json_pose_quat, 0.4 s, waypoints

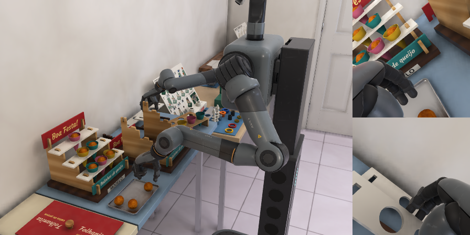R 646 -215 83, -1 0 -100, 100 3 -1, 52, tips 16 12 123, 27 81 125, 6 81 125, -13 42 57. L 343 327 69, 0 -1 -100, -100 -3 0, 46, tips 16 -15 124, 26 -78 125, 6 -78 125, -13 -40 67. Base. Camera -256 1287 837, 40 -81 -42, -90 -44 -1
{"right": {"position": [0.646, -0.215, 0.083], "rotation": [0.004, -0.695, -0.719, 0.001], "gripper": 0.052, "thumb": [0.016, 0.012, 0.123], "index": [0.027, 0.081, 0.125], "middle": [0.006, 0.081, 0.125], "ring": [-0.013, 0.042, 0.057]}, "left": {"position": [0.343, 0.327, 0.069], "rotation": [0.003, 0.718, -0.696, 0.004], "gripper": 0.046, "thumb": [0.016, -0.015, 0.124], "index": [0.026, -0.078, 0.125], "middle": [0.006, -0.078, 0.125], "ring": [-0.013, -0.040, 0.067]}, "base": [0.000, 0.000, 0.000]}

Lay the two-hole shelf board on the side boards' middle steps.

{"right": {"position": [0.553, -0.200, 0.184], "rotation": [0.005, -0.695, -0.719, 0.002], "gripper": 0.037, "thumb": [0.017, 0.020, 0.123], "index": [0.027, 0.076, 0.125], "middle": [0.006, 0.077, 0.124], "ring": [-0.013, 0.041, 0.057]}, "left": {"position": [0.342, 0.327, 0.069], "gripper": 0.047, "index": [0.027, -0.079, 0.125], "middle": [0.006, -0.078, 0.124]}}
